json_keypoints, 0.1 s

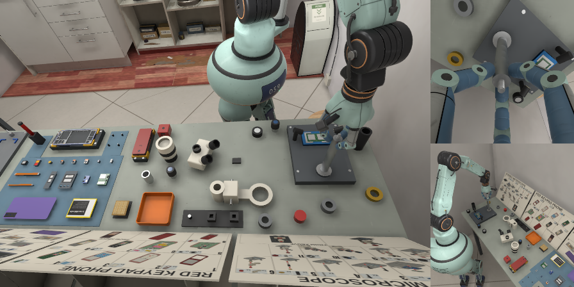R 434 -198 1000, 0 0 -100, -78 62 0, 20, tips 0 -19 146, 14 8 147, -17 9 147. Base. Camera 549 -637 1514, -52 34 -79, 67 73 -13
{"arm": {"points": [433.4, -198.0, 1120.4, 449.4, -210.6, 1000.5, 418.0, -185.5, 1000.4], "thumb": [0.0, -18.7, 146.4], "index": [14.4, 8.4, 147.0], "middle": [-16.5, 9.1, 146.6]}, "base": [0.0, 0.0, 0.000]}

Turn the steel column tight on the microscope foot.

{"arm": {"points": [433.6, -197.9, 1120.4, 442.4, -204.8, 1000.4, 425.3, -191.1, 1000.4], "thumb": [0.0, 8.3, 131.4], "index": [-14.6, -8.6, 124.0], "middle": [13.5, -7.9, 124.6]}, "base": [-0.2, 0.0, 0.000]}
